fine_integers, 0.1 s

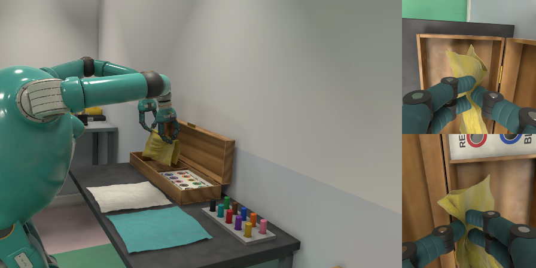R 573 52 162, 22 1 -98, -98 0 -22, 0, tips 0 -11 143, 12 4 145, -12 6 146. L 543 221 180, 16 0 -99, 99 0 16, 0, tips 0 10 143, 12 -1 145, -12 -1 145. Base. Camera -88 -1377 508, 49 85 -19, 87 -48 6
57255,5179,16186,-20970,21028,-2129,0,0,-1145,14277,1151,370,14522,-1152,562,14567,54306,22140,18030,21389,21330,1746,0,0,976,14304,1152,-98,14509,-1152,-148,14454,0,0,0

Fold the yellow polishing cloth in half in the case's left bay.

57157,5197,16125,-21038,21102,-2050,0,0,675,13351,1151,-1171,13693,-1151,-1106,13715,53927,22103,18175,21521,21417,1480,0,0,-907,13296,1151,1569,13591,-1152,1240,13714,-9,16,0
